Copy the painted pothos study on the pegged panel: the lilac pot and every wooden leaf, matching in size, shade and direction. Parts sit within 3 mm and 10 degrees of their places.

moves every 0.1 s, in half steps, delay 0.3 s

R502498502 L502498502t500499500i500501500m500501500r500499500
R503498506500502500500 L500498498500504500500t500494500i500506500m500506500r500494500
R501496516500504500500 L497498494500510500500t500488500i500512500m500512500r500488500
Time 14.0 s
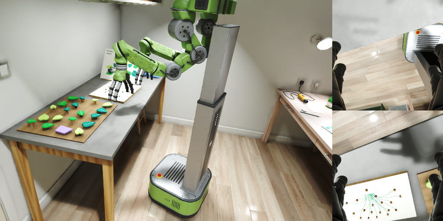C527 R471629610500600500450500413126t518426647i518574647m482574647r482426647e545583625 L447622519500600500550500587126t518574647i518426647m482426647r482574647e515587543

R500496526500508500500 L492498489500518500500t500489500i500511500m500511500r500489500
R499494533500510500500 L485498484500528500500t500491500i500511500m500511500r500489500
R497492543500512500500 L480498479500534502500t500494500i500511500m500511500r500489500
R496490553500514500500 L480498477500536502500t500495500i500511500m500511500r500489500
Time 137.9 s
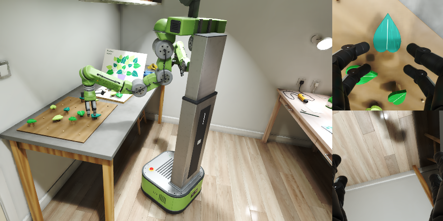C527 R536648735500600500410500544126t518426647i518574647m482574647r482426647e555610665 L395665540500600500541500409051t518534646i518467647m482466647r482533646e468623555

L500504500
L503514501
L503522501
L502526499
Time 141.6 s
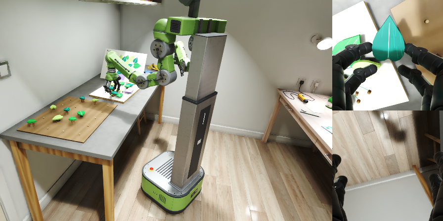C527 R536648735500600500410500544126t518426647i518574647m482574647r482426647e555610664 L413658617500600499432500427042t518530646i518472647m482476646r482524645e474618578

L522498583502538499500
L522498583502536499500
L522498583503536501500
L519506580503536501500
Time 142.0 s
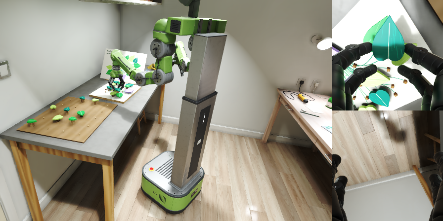C527 R536648735500600500410500544126t518426647i518574647m482574647r482426647e555610664 L417658636500600499414500449042t518530646i518472647m482476646r482524645e472617587

L519516574503534501500
R501498497 L514526554502526499500
L508528529503514501500
L503522509
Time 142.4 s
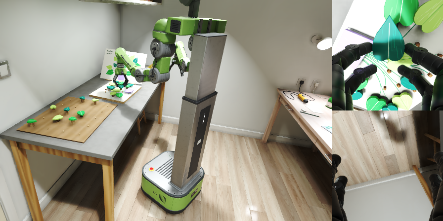C527 R536648735500600500410500544126t518426647i518574647m482574647r482426647e555610664 L422659654500600499403500474042t518530646i518472647m482476646r482524645e470614598

Le501474496
Le499470496
Le499468498
Le500468500
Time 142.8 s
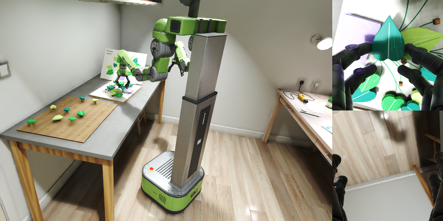C527 R536648735500600500410500544126t518426647i518574647m482574647r482426647e555610664 L423665660500600500401500483042t518530646i518472647m482476646r482524645e470616600

Le500466500
Le500466500
L499498496
L498498494
Le500466500
Le500468500
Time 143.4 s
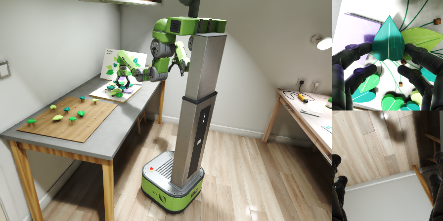C527 R536648735500600500410500544126t518426647i518574647m482574647r482426647e555610664 L423665660500600500401500483042t518530646i518472647m482476646r482524645e470616600

hold
L502500499
L502504499
L502506499
L502508499
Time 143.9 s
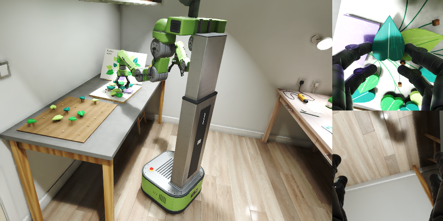C527 R536648735500600500410500544126t518426647i518574647m482574647r482426647e555610664 L423665660500600500402500483042t518530646i518472647m482476646r482524645e470616599

L501508497500502500500
L501510497
L501510497500500500500
L501510497
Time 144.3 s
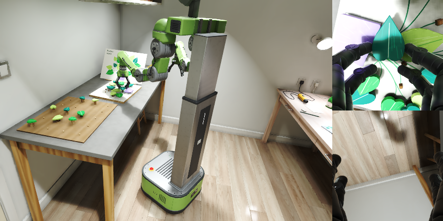C527 R536648735500600500410500544126t518426647i518574647m482574647r482426647e555610664 L423666660500600500401500483042t518530646i518472647m482476646r482524645e470617600

L499508498
hold
L501504496
hold
